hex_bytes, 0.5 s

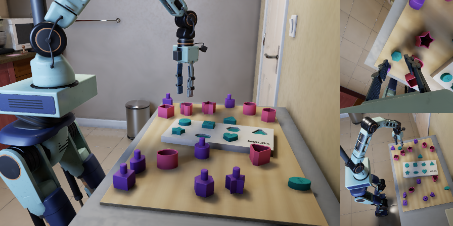R 60 308 1178, 0 100 -1, 59 0 -81, 55. Base. Camera 1251, 0 33 95, 100 1 0

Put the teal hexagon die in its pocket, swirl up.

80180884A8008008009AC800800800
